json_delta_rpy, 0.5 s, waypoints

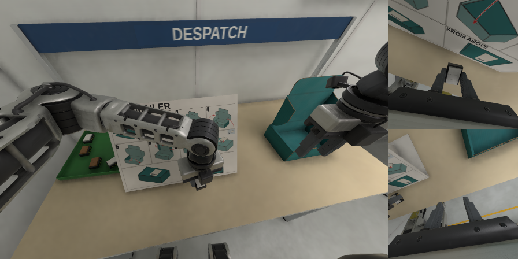R 284 -301 1051, 0 0 -100, -1 -100 0, 48. L 291 -31 903, 0 1 -100, 28 -96 -1, 33. Base. Head -3 46. Camera 121 -5 1310, 70 -4 -72, -6 -100 0

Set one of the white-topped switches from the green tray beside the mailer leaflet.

{"right": {"position": {"x": -0.1, "y": -0.1, "z": -0.1}, "rotation": {"roll": 0.1, "pitch": 0.0, "yaw": 0.0}}, "left": {"position": {"x": -7.5, "y": -116.2, "z": -47.9}, "rotation": {"roll": -0.5, "pitch": -0.3, "yaw": -8.8}, "grip": 0.18}, "head": {"pan": 0.1, "tilt": 0.0}}
